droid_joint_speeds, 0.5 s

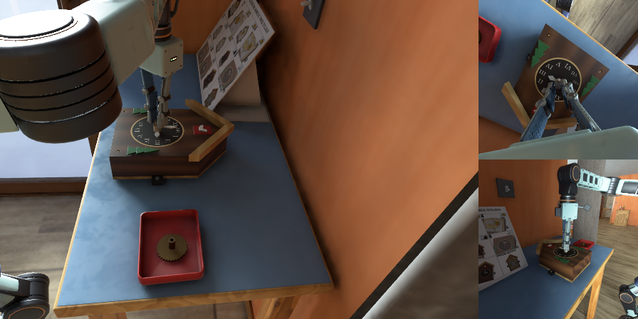R joints 19 81 90 94 -81 90 37, 501 242 107, 0 -1 -100, -61 79 0, 16. Torso joints 358. Camera 426 -377 540, 32 68 -66, 94 -32 13

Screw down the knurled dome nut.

[-0.01, -0.08, -0.08, -0.02, 0.08, -0.07, 2.05, 1.00, 0.000]
